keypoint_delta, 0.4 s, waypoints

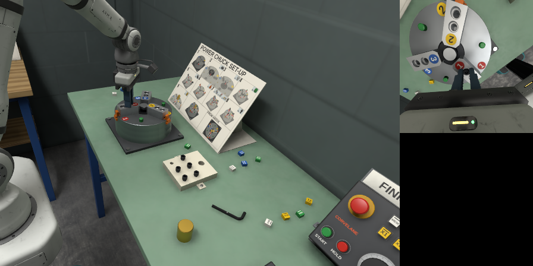R -193 480 823, 0 100 0, -11 0 -99, 14. Base. Camera 1474, 7 58 81, 99 -12 0

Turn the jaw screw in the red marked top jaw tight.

R501501499500499486499499515 B500500500
